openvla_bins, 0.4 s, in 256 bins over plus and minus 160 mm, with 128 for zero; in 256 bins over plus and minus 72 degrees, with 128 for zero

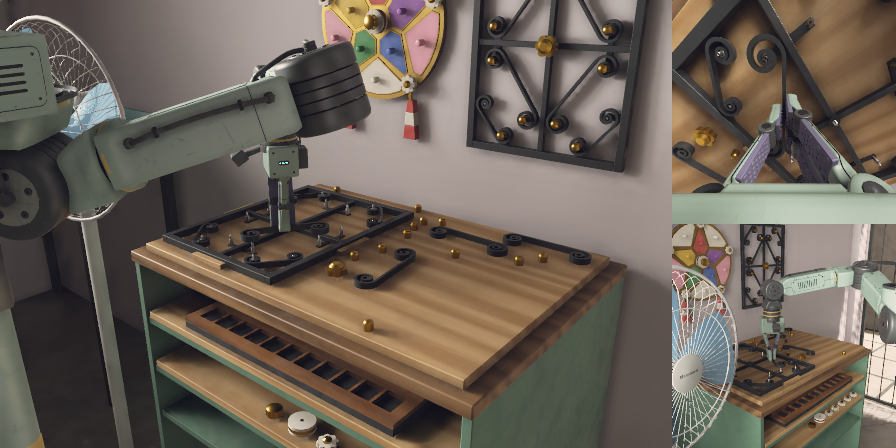R -95 -5 1174, 2 94 35, -23 -34 91, 4. Base. Camera 477, -2 -93 -36

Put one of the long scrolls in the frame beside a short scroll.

128 130 129 128 128 128 0 128 128 128
